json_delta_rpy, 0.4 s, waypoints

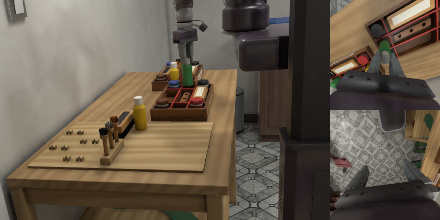R 312 -159 354, 0 0 -100, 0 100 0, 94. L 520 376 158, -1 0 -100, -74 67 1, 27. Base. Camera -994 297 480, 94 11 -33, 9 -99 -8

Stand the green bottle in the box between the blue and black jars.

{"right": {"position": {"x": 0.0, "y": -0.2, "z": 0.0}}, "left": {"position": {"x": -0.3, "y": -1.5, "z": -15.7}, "grip": 0.00}}
